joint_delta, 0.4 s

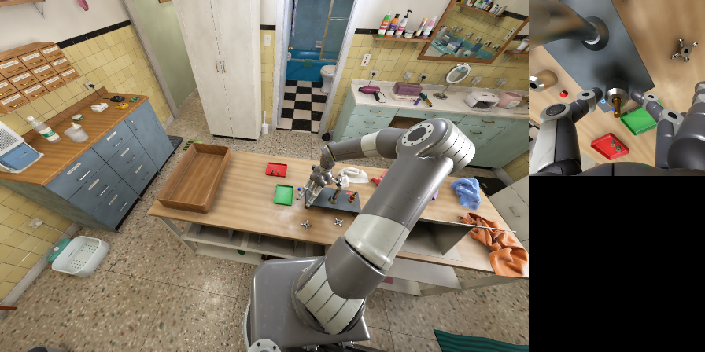R joints 50 51 40 105 -62 49 -125, 563 -177 113, 0 0 -100, -63 78 0, 49, tips 0 -37 176, 30 125 157, 0 35 178, -30 123 159. Torso joints 921. Base. Camera 16 151 925, 63 -4 -77, -7 -100 0

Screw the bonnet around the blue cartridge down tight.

R498501498499501500506490t500505500i500500500m500494500r500502498 B500500500
